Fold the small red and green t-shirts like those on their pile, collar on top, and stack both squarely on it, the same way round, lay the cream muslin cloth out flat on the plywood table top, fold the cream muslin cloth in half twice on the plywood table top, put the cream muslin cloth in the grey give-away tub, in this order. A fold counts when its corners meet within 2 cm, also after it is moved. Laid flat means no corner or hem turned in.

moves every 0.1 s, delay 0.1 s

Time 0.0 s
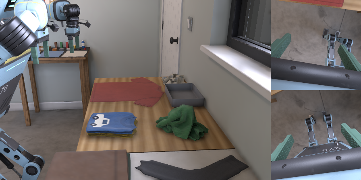C522 R399576527500600501495501400110e408538452 L414587622501600500494500400110e353539668

hold
B501501500
B502503501
B503507501
B505511502
B508515503
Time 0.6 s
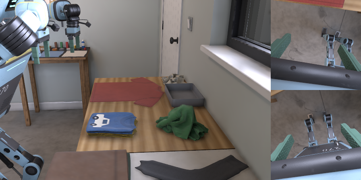C522 R400576529500600501495501400110e410538455 L415587624501600500495500400110e354539671

B510518504
B511521504
B512523504
B514526505
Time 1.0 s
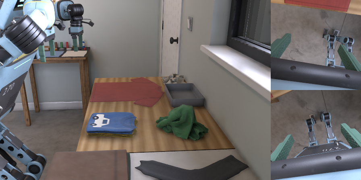C522 R405576538500600501496501400110e416538465 L419587633501600500496500400110e357539680

B515529505
B516532506
B518534506
B519535507
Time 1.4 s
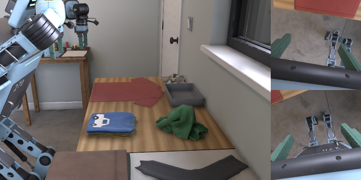C522 R412576552500600501498501400110e425538480 L425587647501600500498500400110e362539694

B519536507
B519538507
B520539507
B521539507
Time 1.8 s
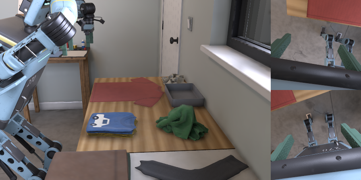C522 R422576572500600501500501400110e435538498 L432587667501600500500500400110e368539710

B521539508
B520539508
B520538507
B520538507
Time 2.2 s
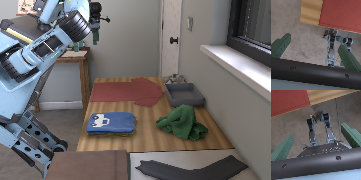C522 R430576589500600501502501400110e446538517 L438587684501600500502500400110e374539728

B519537507
B518535507
B517533506
B516531506
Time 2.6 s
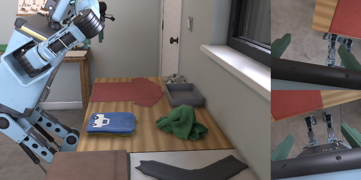C522 R438576606500600501504501400110e455538534 L444587702501600500504500400110e378539744

B515528505
B514526505
B512523504
B511521504
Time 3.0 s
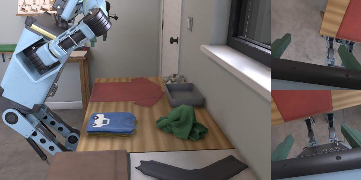C522 R444576620500600501506501400110e461538547 L448587715501600500506500400110e382539756

B509517503
B507514503
B505510502
B504507501
